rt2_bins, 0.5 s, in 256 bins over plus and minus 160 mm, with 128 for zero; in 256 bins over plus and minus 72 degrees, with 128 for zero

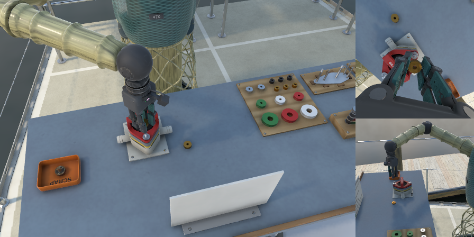R 756 -69 181, 0 -1 -100, 73 -68 0, 25. Base. Camera 1305 -17 879, -62 6 -78, 10 100 0

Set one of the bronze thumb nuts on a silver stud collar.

0 127 128 110 128 127 129 254 128 128 128
